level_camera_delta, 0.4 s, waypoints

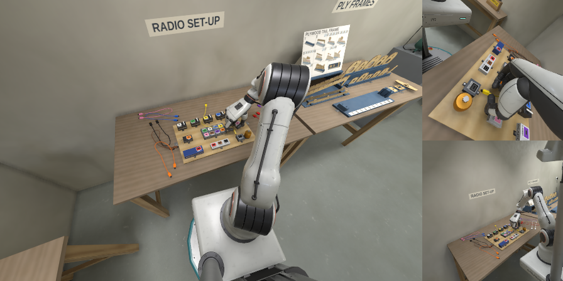R 147 678 574, 1 100 -3, -92 0 -40, 8, tips 25 46 155, 25 89 157, 9 62 106, -14 57 94, -31 56 85. Base. Camera 715, 0 81 58, 100 0 0

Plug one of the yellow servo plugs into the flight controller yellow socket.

R503530490500498500500t500500500i500500500m500500500r500500500l500500500 B500500500
